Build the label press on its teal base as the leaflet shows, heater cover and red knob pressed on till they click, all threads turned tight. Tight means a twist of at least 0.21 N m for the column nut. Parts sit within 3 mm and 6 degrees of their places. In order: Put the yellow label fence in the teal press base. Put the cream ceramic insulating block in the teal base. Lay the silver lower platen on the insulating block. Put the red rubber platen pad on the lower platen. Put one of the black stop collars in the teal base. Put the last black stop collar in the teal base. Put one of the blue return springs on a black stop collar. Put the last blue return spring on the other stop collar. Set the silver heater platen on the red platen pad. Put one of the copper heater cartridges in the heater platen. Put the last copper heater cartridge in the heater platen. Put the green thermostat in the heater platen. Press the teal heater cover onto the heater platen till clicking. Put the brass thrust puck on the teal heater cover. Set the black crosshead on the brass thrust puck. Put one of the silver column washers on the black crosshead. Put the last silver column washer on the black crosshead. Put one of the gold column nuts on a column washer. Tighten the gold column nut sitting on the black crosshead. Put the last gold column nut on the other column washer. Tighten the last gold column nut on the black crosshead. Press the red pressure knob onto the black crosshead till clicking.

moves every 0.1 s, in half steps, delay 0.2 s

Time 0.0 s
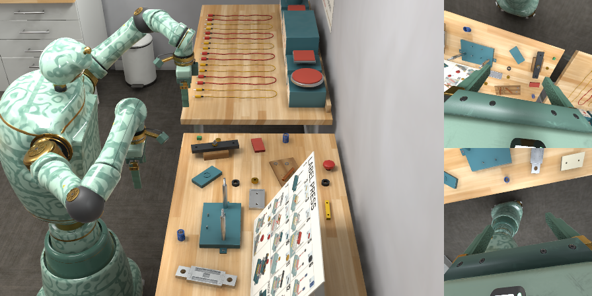C537 R430755553500600500501500400110e408723489 L462742638500600500499500600110e425698700

hold
B501499499
B503498497
B506496495
R500500500 L500500500 B509494493
L501500499 B511492491
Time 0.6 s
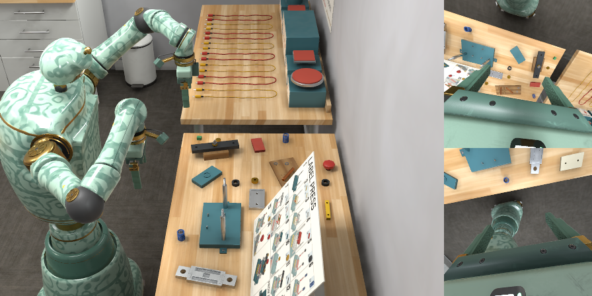C537 R430755552500600499500499400110e408723488 L463742636500600500500500600110e426698699

B513490488
B516489485
B519487484
L500500500 B521485482
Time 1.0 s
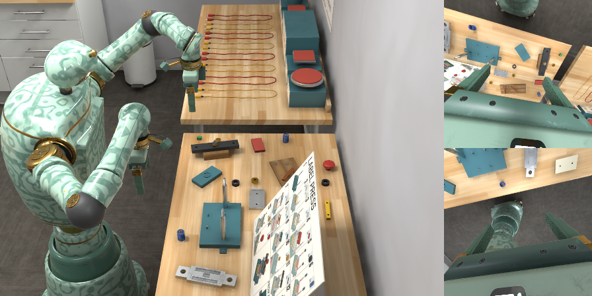C537 R433755546500600499497499400110e409723483 L469742629500600500503500600110e433698693

B522484481
B524483479
B525482478
B526482477
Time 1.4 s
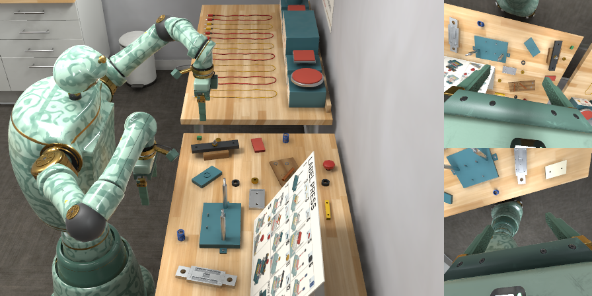C537 R439755534500600500491500400110e411723473 L479742615500600500509500600110e446698682

B526482477
B526481477
B526481478
B526482478
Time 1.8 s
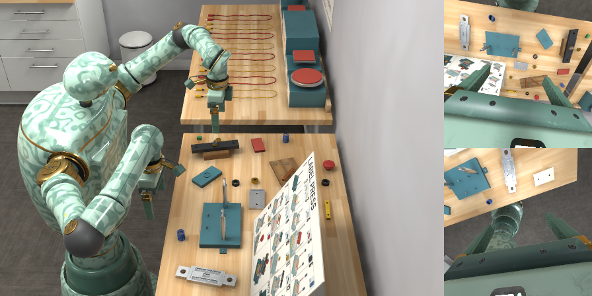C537 R445755520500600500484500401110e413723461 L491742597500600500516500599110e462698667

B525482478
B524483479
B522484481
B520485482
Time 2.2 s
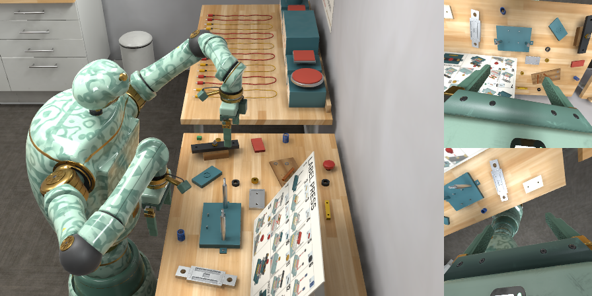C537 R449755505500600500478500403110e413723449 L500742579499600500522500597110e476698650

B519487484
B517489486
B514490487
B511492490
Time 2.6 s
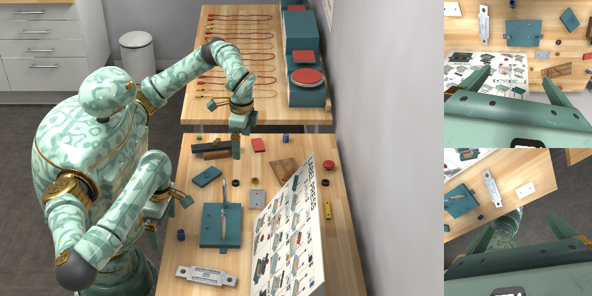C537 R452755493500600500473500404110e413723439 L507742565500600500528500596110e487698636

B509494493
B506496495
B503498497
hold
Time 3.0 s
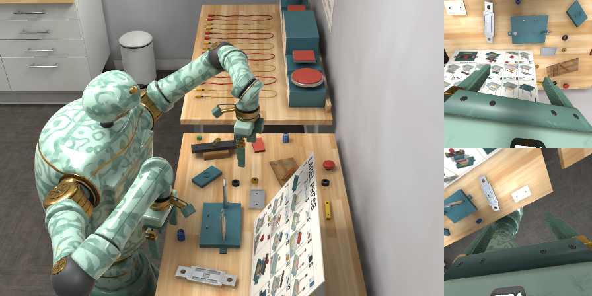C537 R453755487500600500470500405110e413723433 L510742557500600500530500595110e493698628

hold
hold
hold
R499496499 L501502501
